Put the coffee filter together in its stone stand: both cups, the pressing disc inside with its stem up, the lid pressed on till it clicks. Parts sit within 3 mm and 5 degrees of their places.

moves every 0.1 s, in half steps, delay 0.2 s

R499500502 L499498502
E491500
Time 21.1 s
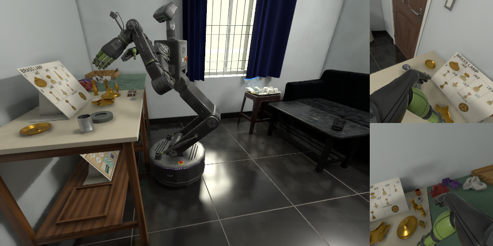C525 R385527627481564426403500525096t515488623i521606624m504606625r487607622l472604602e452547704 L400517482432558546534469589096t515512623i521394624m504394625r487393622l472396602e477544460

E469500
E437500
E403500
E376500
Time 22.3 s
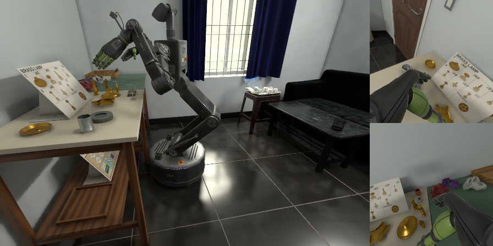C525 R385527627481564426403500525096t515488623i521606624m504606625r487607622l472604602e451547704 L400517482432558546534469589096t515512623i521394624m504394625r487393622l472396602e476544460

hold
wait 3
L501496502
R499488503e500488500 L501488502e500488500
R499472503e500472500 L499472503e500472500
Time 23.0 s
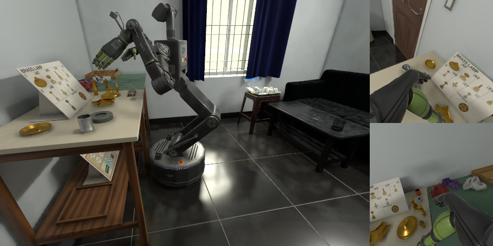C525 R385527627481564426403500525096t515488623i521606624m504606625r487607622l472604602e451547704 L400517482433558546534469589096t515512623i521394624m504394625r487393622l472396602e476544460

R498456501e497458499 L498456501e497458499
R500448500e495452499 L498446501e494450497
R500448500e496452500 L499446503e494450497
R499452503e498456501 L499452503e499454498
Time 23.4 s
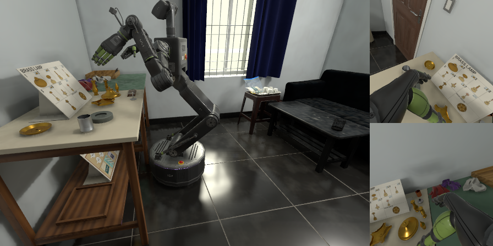C525 R385518627481564426403500525096t515488623i521606624m504606625r487607622l472604602e451539704 L400508482433558546534469589096t515512623i521394624m504394625r487393622l472396602e475536459

R499458503e500460500 L501458502e503460501
R501460502e502460499 L501458502e501460502
R500464500e504462500 L501462502e505462504
R500474500e510468501 L498474501e510472506
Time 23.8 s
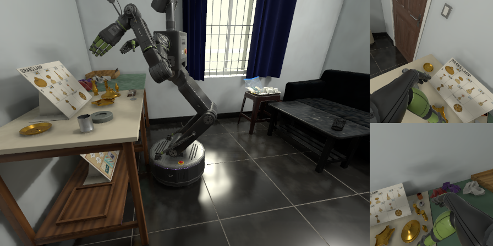C525 R385510627481564426403500525096t515488623i521606624m504606625r487607622l472604602e450529704 L400500482433558546534469589096t515512623i521394624m504394625r487393622l472396602e475526459

R501490502e507486500
L501496502
hold
L501496502
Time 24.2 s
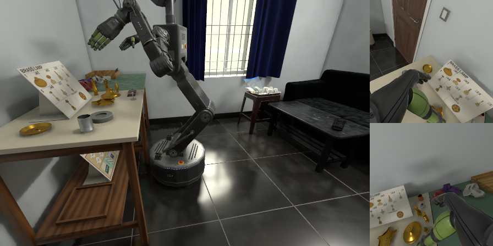C525 R385506627481564426403500525096t515488623i521606624m504606625r487607622l472604602e452526704 L399496482433558546534469589096t515512623i521394624m504394625r487393622l472396602e477523460

hold
B500500501
B500502507
B501505516
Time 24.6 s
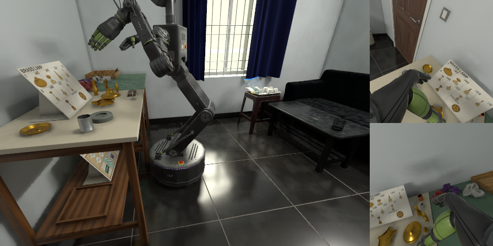C525 R385506627481564426403500525096t515488623i521606624m504606625r487607622l472604602e452526704 L400496482432558546534469589096t515512623i521394624m504394625r487393622l472396602e477523460

B502508527
B502510537
B502513547
B503516555
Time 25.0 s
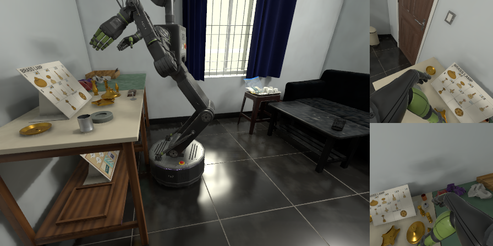C525 R381506617486564425402500518096t515488623i521606624m504606625r487607622l472604602e442526698 L406496473429558541527469591096t515512623i521394624m504394625r487393622l472396602e485523457

B503518562
B503519568
R500498500 B503521574
B504522577
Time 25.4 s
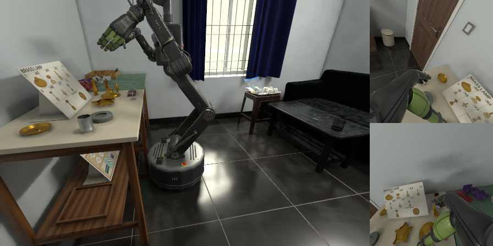C525 R374506590500564423400500500096t515488623i521606624m504606625r487607622l472604602e419526682 L425496454423558527510469595096t515512623i521394624m504394625r487393622l472396602e505523452

B504523580
B503523580
B503523580
B503522578
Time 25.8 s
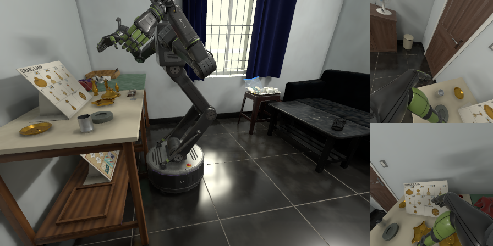C525 R373506550521564426404500473096t515488623i521606624m504606625r487607622l472604602e395526654 L458496432419558506485469594096t515512623i521394624m504394625r487393622l472396602e533523452

B503521576
B503520571
B504519565
B503517558
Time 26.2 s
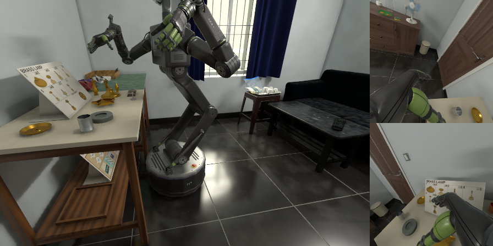C525 R380506521535564432411500455096t515488623i521606624m504606625r487607622l472604602e378526623 L486496423419558490467469589096t515512623i521394624m504394625r487393622l472396602e559523458

B503514551
B502512541
B502509531
B501506521
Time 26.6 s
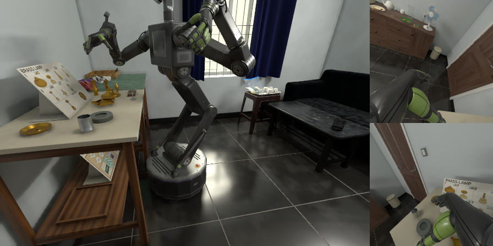C525 R388505500545564438419500441096t515488623i521606624m504606625r487607622l472604602e371526601 L509496419422558477453469583096t515512623i521394624m504394625r487393622l472396602e575523464

B500503511
hold
hold
hold
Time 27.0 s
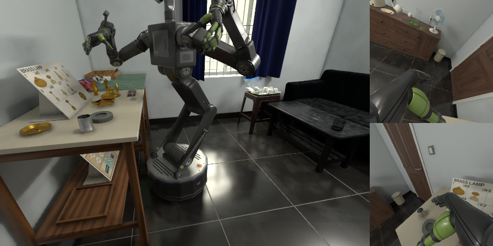C525 R391505495547564440421500438096t515488623i521606624m504606625r487607622l472604602e370526595 L515496419423558474450469581096t515512623i521394624m504394625r487393622l472396602e579522467

hold
hold
hold
R502498501499500497500
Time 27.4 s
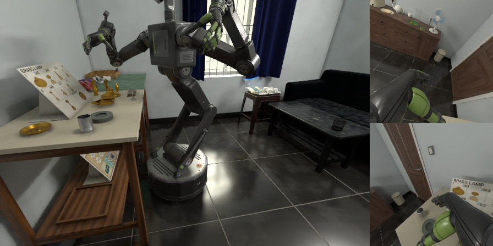C525 R391505495547564440421500438096t515488623i521606624m504606625r487607622l472604602e370526595 L515496419423558474450469581096t515512623i521394624m504394625r487393622l472396602e579523467

R506498500499498491500
R511496500499496487500e498494504
R515494500499496482500e496490509
R519492501497496475500e498490514
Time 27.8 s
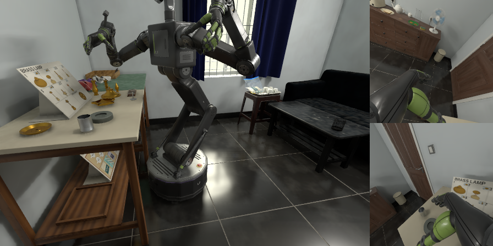C525 R393505495552561440422504437096t515488623i521606624m504606625r487607622l472604602e370525595 L515496419423558474450469581096t515512623i521394624m504394625r487393622l472396602e579523467

R523490501498494469500e499490513
R525486502498494462500e499490513
R527482502498494456500e498488514
R527476502498494452500e498486516
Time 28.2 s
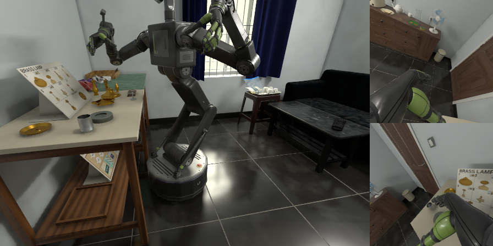C525 R399502495568544442429523434096t515488623i521606624m504606625r487607622l472604602e370523597 L515496419423558474450469581096t515512623i521394624m504394625r487393622l472396602e579523467

R526470504500494446500e498484516
R522462505501496440500e498486521
R515456506502500432500e500482522
R507450505502502425500e500480522
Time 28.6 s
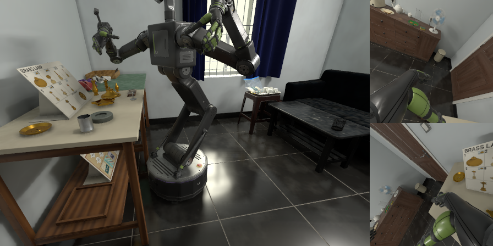C525 R405495495581517444443546432096t515488623i521606624m504606625r487607622l472604602e369520601 L515496419423558474450469581096t515512623i521394624m504394625r487393622l472396602e579522467

R496444505504502420500e499480523
R481438505507504414500e501480524
R466436504506506410500e502480527
R450436501508510406500e503478525
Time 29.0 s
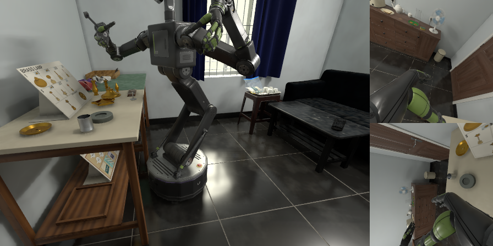C525 R403479496573465441484575436096t515488623i521606624m504606625r487607622l472604602e369516606 L515496419423558474450469581096t515512623i521394624m504394625r487393622l472396602e579523467

R433440501509512402500e504478527
R415446502509514398500e506478528
R399456504508516395500e507478531
R384466509508518391500e508478529
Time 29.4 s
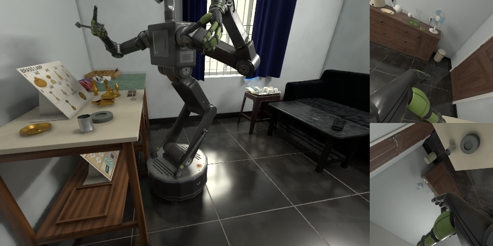C525 R389467495533433433528575440096t515488623i521606624m504606625r487607622l472604602e370511612 L515496419423558474450469581096t515512623i521394624m504394625r487393622l472396602e579523467

R372482513506520390500e508478527
R365500519504522389500e510478528
R359514527503524387500e511474531
R362532537498528387500
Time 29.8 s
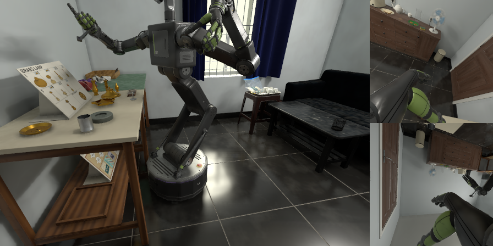C525 R359463498466437430567536435096t515488623i521606624m504606625r487607622l472604602e372506618 L515496419423558474450469581096t515512623i521394624m504394625r487393622l472396602e579523467

R365546547495532390500
R366558558492536391500
R372568571491540395500
R378574582489548399500e510488517
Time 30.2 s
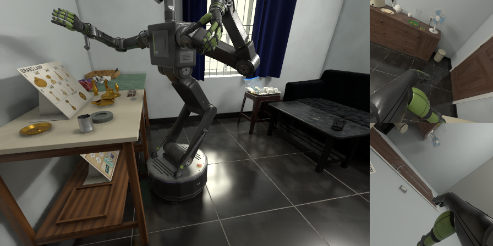C525 R328474508417487446556479420096t515488623i521606624m504606625r487607622l472604602e375501624 L515496419423558474450469581096t515512623i521394624m504394625r487393622l472396602e579523467

R390570591491554410500e505496509
R407564592496554425500e503506503
R425552588500550442500e499508497
R441544582506544453500e494510489
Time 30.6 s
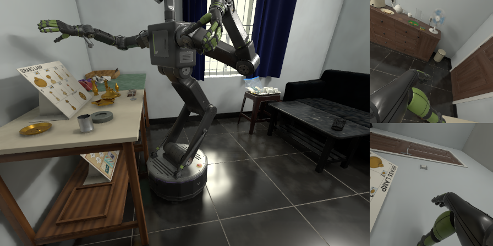C525 R304492529413544478498453412096t515488623i521606624m504606625r487607622l472604602e376499627 L515496419423558474450469581096t515512623i521394624m504394625r487393622l472396602e579523467

R456538577509538461500e493514486
R467536571512532466500e494520487
R477536566513528468500e494518487
R486534561512522470500e493520484
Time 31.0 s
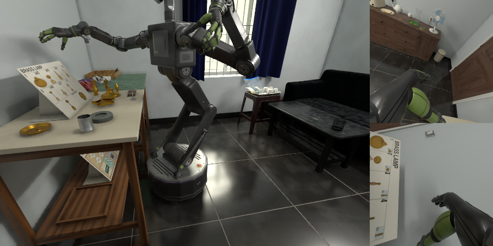C525 R294502547429570505460465416096t515488623i521606624m504606625r487607622l472604602e375502625 L515495419423558474450469581096t515512623i521394624m504394625r487393622l472396602e579522467

R495532556510518470500e493518484
R499532549509516471500e493516484
R504530543509512473500e496516488
R509528536508508475500e497514490
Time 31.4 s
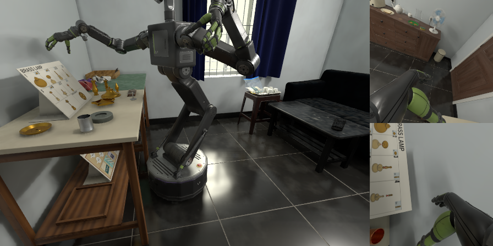C525 R293510560448583520442482421096t515488623i521606624m504606625r487607622l472604602e374506622 L515496419423558474450469581096t515512623i521394624m504394625r487393622l472396602e579523467

R510522530506506479500e497512490
R509520525505506483500e499512493
R510516519503504486500e500510496
R507510514504502491500e500508496
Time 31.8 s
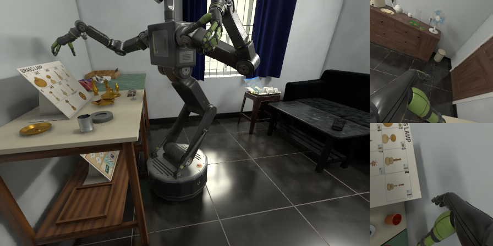C525 R295516567463589526436495423096t515488623i521606624m504606625r487607622l472604602e374508620 L515496419423558474450469581096t515512623i521394624m504394625r487393622l472396602e579523467

R505504509502502494500
hold
hold
hold
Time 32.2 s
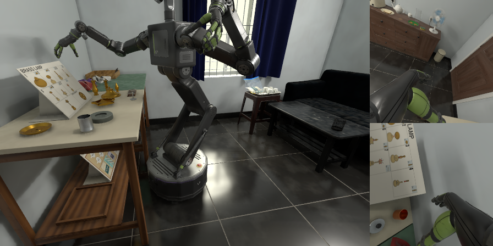C525 R297518569468591528435500424096t515488623i521606624m504606625r487607622l472604602e374509620 L515496419423558474450469581096t515512623i521394624m504394625r487393622l472396602e579523467

hold
hold
R501498498
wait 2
R487508501501500498500t500502501i500498501m500498500r500498500l500498501
R471522503t500511501i500488501m500488500r500488500l500491505
R452540502m500488500r500488500
R440554499500502500500t500509500i500489500m500488500r500489500l501493503
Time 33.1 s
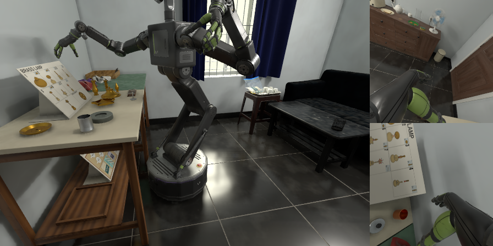C525 R295519569468591528435500424096t515489623i521604625m504605625r487605622l472603603e373510618 L515496419423558474450469581096t515512623i521394624m504394625r487393622l472396602e579523467

R448570496t500505500i500496500m500495500l501496502
R463580496t500505501m500499500r500497500l500498501
R479588498t500513501i500494501m500497500
R491590501t500501500i500499500m500499500
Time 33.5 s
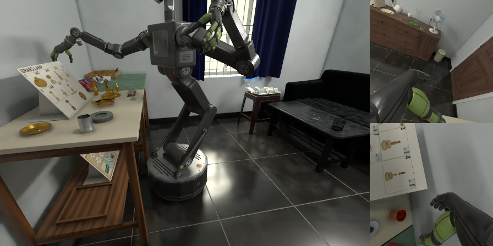C525 R284532569469591528434501425076t515501624i521591626m504592625r488592622l473593608e372515612 L515496419423558474450469581096t515512623i521394624m504394625r487393622l472396602e579523467

R497578501
R500564500i500503499
R500544500
R503532499
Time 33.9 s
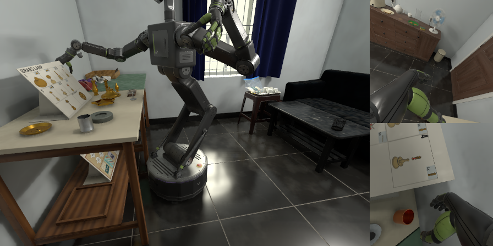C525 R282550569469591528434501425071t515504625i521590626m504591625r488592622l472593608e374521612 L515496419423558474450469581096t515512623i521394624m504394625r487393622l472396602e579523467

R503522499
R500514500
R500506500
hold
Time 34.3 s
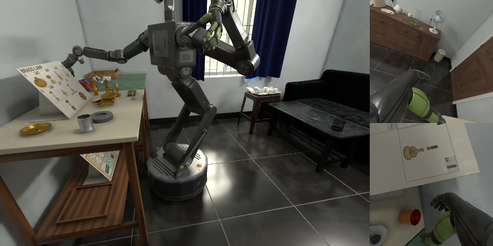C525 R282557569469591528434500425073t515503624i521591625m504591625r488592622l472593608e375523613 L515496419423558474450469581096t515512623i521394624m504394625r487393622l472396602e579523467

hold
hold
hold
R496520500
R489544500
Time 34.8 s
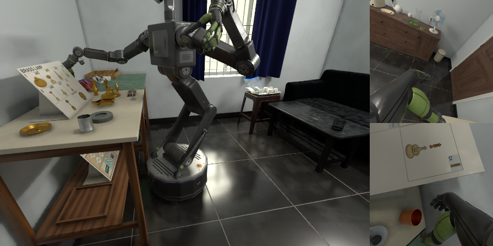C525 R282557569469591528434500425073t515503624i521591625m504591625r488592622l472593608e375523613 L515496419423558474450469581096t515512623i521394624m504394625r487393622l472396602e579523467

R488562497
R486566497499500502500
R492556499
R498540499
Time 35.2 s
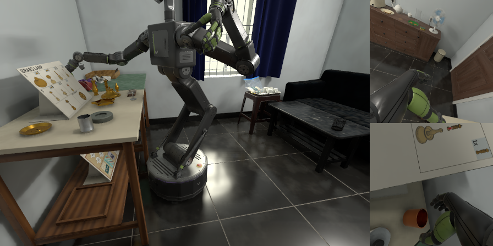C525 R279569569469591528434500425073t515503624i521591625m504591625r488592622l472593608e375527609 L515496419423558474450469581096t515512623i521394624m504394625r487393622l472396602e579523467

R500524500
R502514501
R500506500
hold
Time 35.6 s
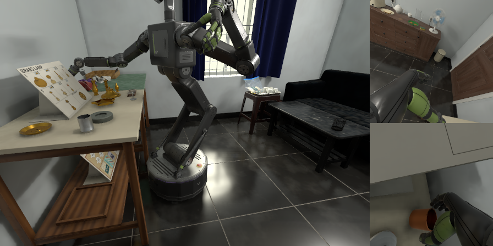C525 R279576569468591528434500425073t515503624i521591625m504591625r488592622l472593608e376529607 L515496419423558474450469581096t515512623i521394624m504394625r487393622l472396602e579523467

hold
hold
hold
R502498501
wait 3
R500500500t500505500i500494500m500495500r500495500l500495501
R498502499
Ri500494500m500495500r500495500l500494501
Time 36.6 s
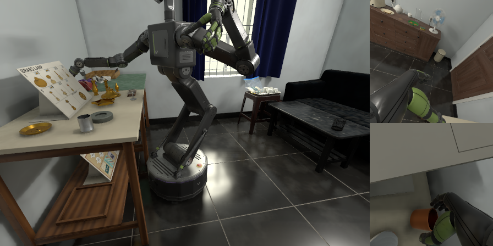C525 R279576569468591528434500425073t515503624i521591625m504591625r488591622l472593608e376529607 L515496419423558474450469581096t515512623i521394624m504394625r487393622l472396602e579523467

Rt500504500i500494500m500495500r500495500l500494500
Rt500504500i500494500m500495500r500495500
Rt500504500i500495500m500495500r500495500l500495500
Rt500504500i500495500m500495500r500495500l500495500
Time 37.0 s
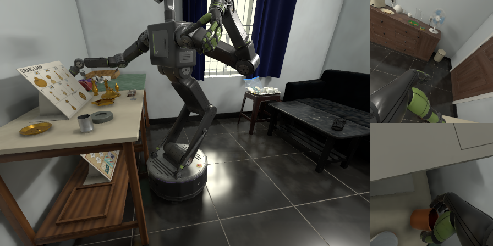C525 R278577569468591528434500425059t515509624i521582625m504584625r488584622l472584609e376530607 L515496419423558474450469581096t515512623i521394624m504394625r487393622l472396602e579523467

Rt500504500i500495500m500495500r500495500l500495500
Rt500499500i500495500m500495500r500495500l500495500
Rt500499500i500501500m500495500r500495500l500495500
Rm500495500r500495500l500495500
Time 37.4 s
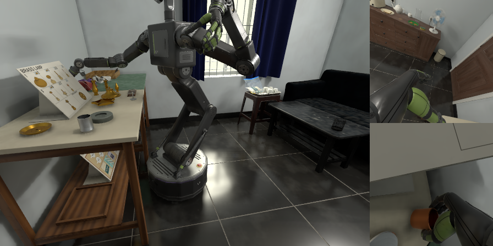C525 R278577569468591528434500425051t515511625i521578625m504577625r488578622l472578609e376530607 L515496419423558474450469581096t515512623i521394624m504394625r487393622l472396602e579523467

Rm500498500r500495500l500495500
Rt500509499i500495499m500499499l500499500
Rt501517498i500491499m500497499
Rt501523497i500488498m500495498
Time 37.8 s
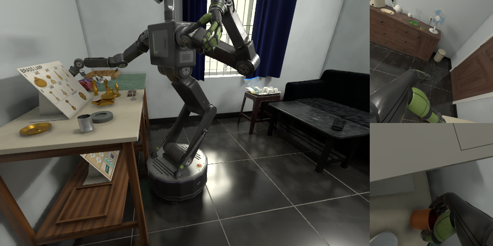C525 R278577569468591528434500425052t515509624i521579625m504575626r488572622l472572609e376530607 L515496419423558474450469581096t515512623i521394624m504394625r487393622l472396602e579523467

Rt501520498i500489499m500493499
Rt501521497i499487498m500491498r500498500l500498500
hold
Rr500498500
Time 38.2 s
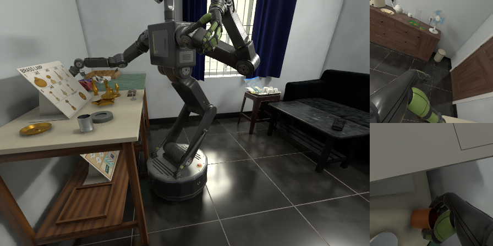C525 R278577569468591528434500425048t515513624i521577625m504575626r488571622l472572609e376530607 L515496419423558474450469581096t515512623i521394624m504394625r487393622l472396602e579523467

R500494500i500487498
R502478501
R502456501
R500438500
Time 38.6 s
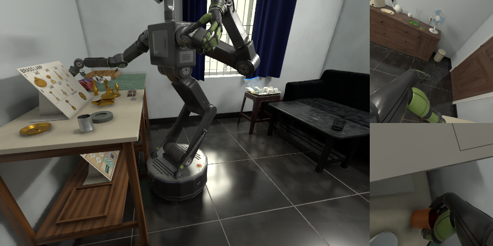C525 R279575569468591528434500425048t515513624i521576625m504575626r488569622l472571609e376529607 L515496419423558474450469581096t515512623i521394624m504394625r487393622l472396602e579523467

R501430498
R501426498
R503426499
R503424499
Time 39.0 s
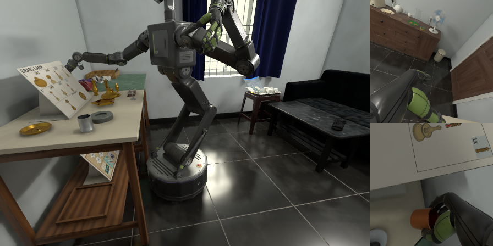C525 R279562569468591528434500425048t515513624i521576625m504575626r488569622l472571609e374525609 L515496419423558474450469581096t515512623i521394624m504394625r487393622l472396602e579523467

R503424499
R503422497500498500500
R504420495
R506420496
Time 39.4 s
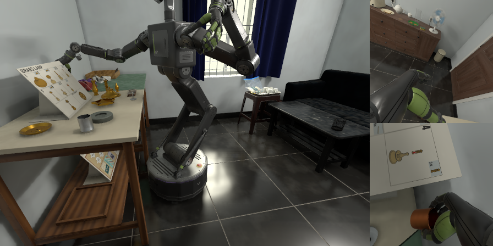C525 R279545568468591527434500424048t515513624i521576625m504575626r488569622l472571609e372519610 L515496419423558474450469581096t515512623i521394624m504394625r487393622l472396602e579523467

R507418492500498500500
R510416491
R511416489500496500500
R513416488500496500500
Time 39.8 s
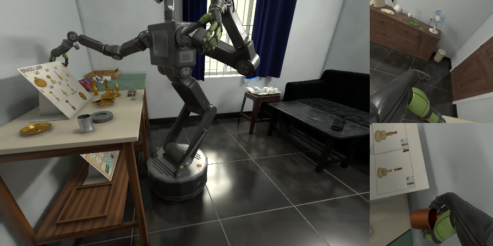C525 R280528567467591527435500424048t515513624i521576625m504575626r488569622l472571609e369513608 L515496419423558474450469581096t515512623i521394624m504394625r487393622l472396602e579523467

R518414483500496500500
R526414478500492500500
R536420469500490500500
R551448454500486500500
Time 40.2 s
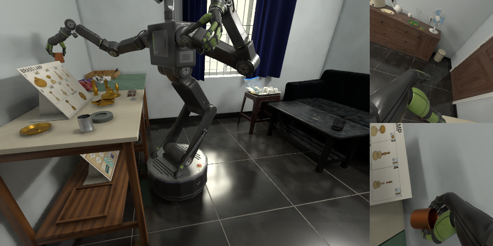C525 R284510564466591526439499421048t515513624i521576625m504575626r488569622l472571609e366506604 L515496419423558474450469581096t515512623i521394624m504394625r487393622l472396602e579523467

R566478438500482500500
R573508432501478498500
R575526431501478498500
R575536431500478500500
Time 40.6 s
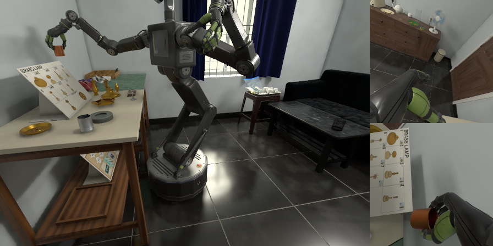C525 R297504551463590521449500414048t515513624i521576625m504575626r488569622l472571609e366507602 L515496419423558474450469581096t515512623i521394624m504394625r487393622l472396602e579523467

R573538430500478500500e509528506
R573540430498476499500t500520497m501491498
R573540430499476497500
R573540432501478498500
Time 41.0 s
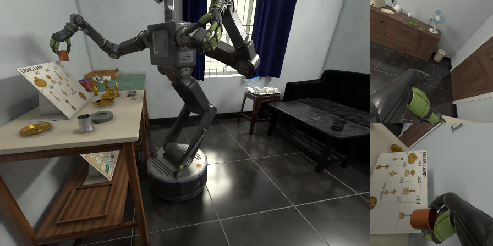C525 R315514534459590514467500406048t515513624i521576625m504575626r488569622l472571609e368514603 L515496419423558474450469581096t515512623i521394624m504394625r487393622l472396602e579523467

R572540430500478500500
R572540430498478499500
R571540432498478499500
R573538432500478500500
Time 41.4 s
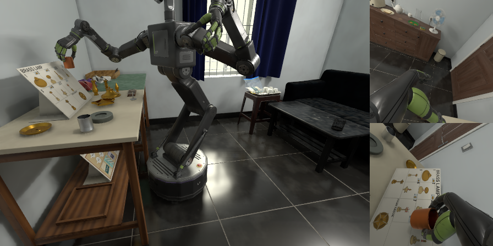C525 R328522521458590508481500402048t515513624i521576625m504575626r488569622l472571609e369520599 L515496419423558474450469581096t515512623i521394624m504394625r487393622l472396602e579523467

R573538432501478498500
R573540432501478498500
R573540432500478500500
R573538432498476499500
